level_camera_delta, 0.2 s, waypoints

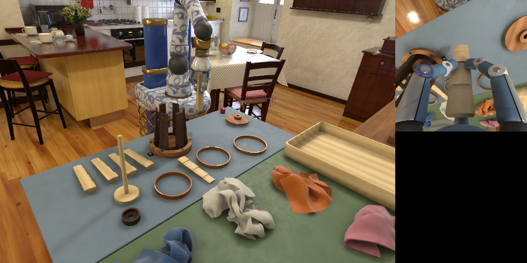R 29 391 1103, 0 100 0, 98 0 -19, 16, tips 0 -15 147, 15 8 147, -13 9 148. Base. Camera 598, 2 49 87, 100 -4 0

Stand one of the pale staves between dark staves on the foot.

R449500481501508501486t500504498i491503498m518489489 B500500500
